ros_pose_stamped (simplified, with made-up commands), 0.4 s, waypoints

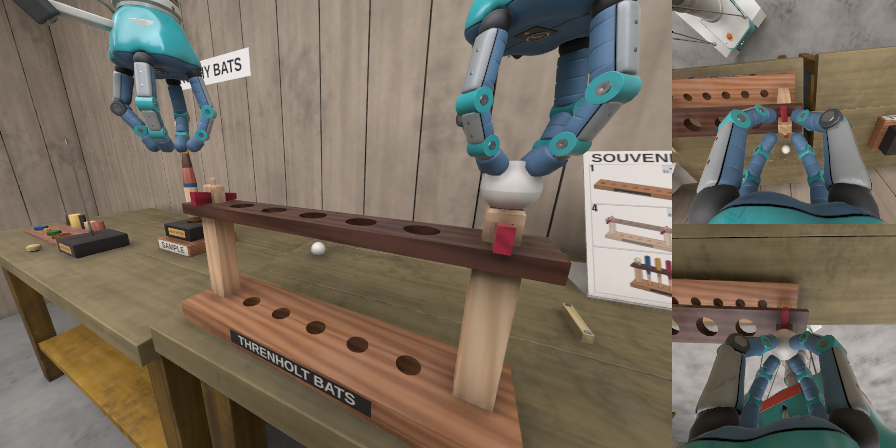R 315 -181 239, 0 1 -100, -100 -9 0, 21, tips 0 -18 122, 17 0 122, 0 16 122, -16 0 122. L 515 111 260, 3 -1 -100, -1 100 -1, 28, tips 0 20 123, 21 0 123, 0 -21 123, -21 0 123. Base. Head -12 15. Camera 168 -20 238, 94 -20 -26, -21 -98 0
right_pose: {position: {x: 0.3147, y: -0.1810, z: 0.2387}, orientation: {x: -0.738, y: 0.674, z: 0.004, w: 0.001}}
right_gripper: {position: 0.0212}
right_thumb: {thumb_x: 0.0000, thumb_y: -0.0181, thumb_z: 0.1219}
right_index: {index_x: 0.0168, index_y: 0.0000, index_z: 0.1219}
right_middle: {middle_x: 0.0000, middle_y: 0.0165, middle_z: 0.1217}
right_ring: {ring_x: -0.0161, ring_y: 0.0000, ring_z: 0.1218}
left_pose: {position: {x: 0.5150, y: 0.1113, z: 0.2595}, orientation: {x: -0.005, y: 1.000, z: -0.004, w: 0.015}}
left_gripper: {position: 0.0276}
left_thumb: {thumb_x: 0.0000, thumb_y: 0.0203, thumb_z: 0.1229}
left_index: {index_x: 0.0205, index_y: 0.0000, index_z: 0.1229}
left_middle: {middle_x: 0.0000, middle_y: -0.0207, middle_z: 0.1230}
left_ring: {ring_x: -0.0210, ring_y: 0.0000, ring_z: 0.1233}
base: {forward: 0.0000, left: 0.0000, turn_left: 0.000}
head: {pan: -0.211, tilt: 0.262}

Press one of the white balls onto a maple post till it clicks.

right_pose: {position: {x: 0.3138, y: -0.1808, z: 0.2267}, orientation: {x: -0.738, y: 0.674, z: 0.004, w: 0.001}}
right_gripper: {position: 0.0046}
right_thumb: {thumb_x: 0.0000, thumb_y: -0.0133, thumb_z: 0.1207}
right_index: {index_x: 0.0104, index_y: 0.0000, index_z: 0.1195}
right_middle: {middle_x: 0.0000, middle_y: 0.0102, middle_z: 0.1194}
right_ring: {ring_x: -0.0098, ring_y: 0.0000, ring_z: 0.1195}
left_pose: {position: {x: 0.5151, y: 0.1114, z: 0.2594}, orientation: {x: -0.005, y: 1.000, z: -0.004, w: 0.015}}
left_gripper: {position: 0.0277}
left_thumb: {thumb_x: 0.0000, thumb_y: 0.0202, thumb_z: 0.1234}
left_index: {index_x: 0.0202, index_y: 0.0000, index_z: 0.1231}
left_middle: {middle_x: 0.0000, middle_y: -0.0206, middle_z: 0.1231}
left_ring: {ring_x: -0.0214, ring_y: 0.0000, ring_z: 0.1234}
